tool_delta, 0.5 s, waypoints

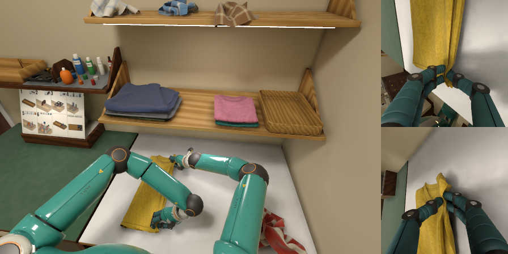R -95 793 734, -48 66 57, 76 64 -10, 0, tips 0 -11 146, 12 6 148, -12 7 146. L -147 796 397, -64 76 10, 76 65 -9, 0, tips 0 12 144, 12 -5 147, -12 -4 147. Base. Camera 1601, -1 60 80, 100 1 0

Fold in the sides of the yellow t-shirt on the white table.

R500500500500500500546t500478499i500527498m500526500 L500500500500500500546t500521501i500472499m500472499 B500500500
